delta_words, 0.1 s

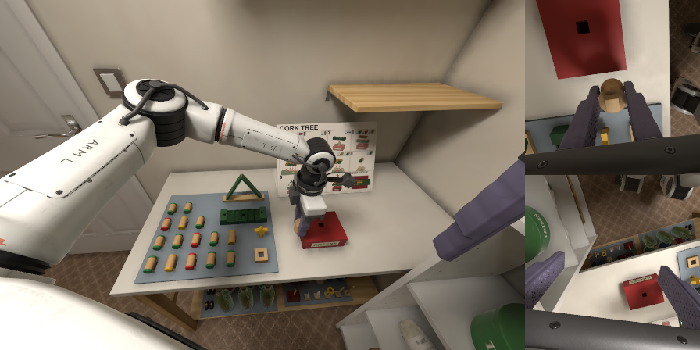R 271 186 71, 0 100 0, -94 0 35, 128. L 115 469 302, 0 100 -1, 8 -1 -100, 32. Base. Head 20 41. Camera 570, 0 66 76, 100 0 0

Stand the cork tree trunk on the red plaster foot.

R right 0 tipaway 0 L right 48 up 2 away 21 tipaway 1 close 11 B500500500
